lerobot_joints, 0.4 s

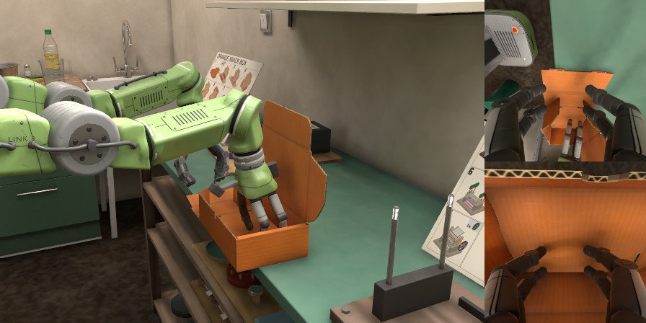R joints -18 0 69 24 27 -99 -43, 588 -50 22, 21 1 -98, -1 100 0, 56, tips 19 -36 147, 18 36 146, -18 39 146, -18 -39 146. L joints 14 3 56 41 78 -134 -137, 545 200 54, 1 -47 -88, 100 1 0, 60, tips 18 38 146, 18 -38 146, -18 -38 146, -18 38 146. Torso joints 751. Base. Camera 206 -845 470, 37 87 -32, 92 -39 -1
{"right_j1.pos": -17.8, "right_j2.pos": 0.5, "right_j3.pos": 69.0, "right_j4.pos": 24.2, "right_j5.pos": 26.7, "right_j6.pos": -98.5, "right_j7.pos": -42.5, "right_grip.pos": 45, "right_thumb_x.pos": 18.7, "right_thumb_y.pos": -36.3, "right_thumb_z.pos": 146.6, "right_index_x.pos": 18.4, "right_index_y.pos": 36.0, "right_index_z.pos": 146.1, "right_middle_x.pos": -18.4, "right_middle_y.pos": 38.7, "right_middle_z.pos": 146.4, "right_ring_x.pos": -18.4, "right_ring_y.pos": -38.8, "right_ring_z.pos": 146.4, "left_j1.pos": 14.5, "left_j2.pos": 3.3, "left_j3.pos": 56.3, "left_j4.pos": 41.0, "left_j5.pos": 77.9, "left_j6.pos": -134.2, "left_j7.pos": -137.5, "left_grip.pos": 47, "left_thumb_x.pos": 18.5, "left_thumb_y.pos": 38.0, "left_thumb_z.pos": 146.5, "left_index_x.pos": 18.4, "left_index_y.pos": -37.7, "left_index_z.pos": 146.5, "left_middle_x.pos": -18.4, "left_middle_y.pos": -37.8, "left_middle_z.pos": 146.2, "left_ring_x.pos": -18.4, "left_ring_y.pos": 37.6, "left_ring_z.pos": 146.5, "t1.pos": 750.9, "forward.pos": 0.0, "left.pos": 0.0, "turn_left.pos": 0.0}

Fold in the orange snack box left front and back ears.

{"right_j1.pos": -17.9, "right_j2.pos": -0.1, "right_j3.pos": 69.6, "right_j4.pos": 24.4, "right_j5.pos": 26.7, "right_j6.pos": -98.7, "right_j7.pos": -42.4, "right_grip.pos": 59, "right_thumb_x.pos": 18.7, "right_thumb_y.pos": -37.8, "right_thumb_z.pos": 147.4, "right_index_x.pos": 18.4, "right_index_y.pos": 51.0, "right_index_z.pos": 148.1, "right_middle_x.pos": -18.4, "right_middle_y.pos": 39.3, "right_middle_z.pos": 147.1, "right_ring_x.pos": -18.4, "right_ring_y.pos": -38.5, "right_ring_z.pos": 147.1, "left_j1.pos": 14.5, "left_j2.pos": 2.9, "left_j3.pos": 56.8, "left_j4.pos": 41.2, "left_j5.pos": 78.1, "left_j6.pos": -134.5, "left_j7.pos": -137.2, "left_grip.pos": 48, "left_thumb_x.pos": 18.5, "left_thumb_y.pos": 38.5, "left_thumb_z.pos": 146.5, "left_index_x.pos": 18.4, "left_index_y.pos": -38.0, "left_index_z.pos": 146.5, "left_middle_x.pos": -18.4, "left_middle_y.pos": -38.1, "left_middle_z.pos": 146.2, "left_ring_x.pos": -18.4, "left_ring_y.pos": 37.7, "left_ring_z.pos": 146.5, "t1.pos": 750.3, "forward.pos": 0.0, "left.pos": 0.1, "turn_left.pos": 0.0}
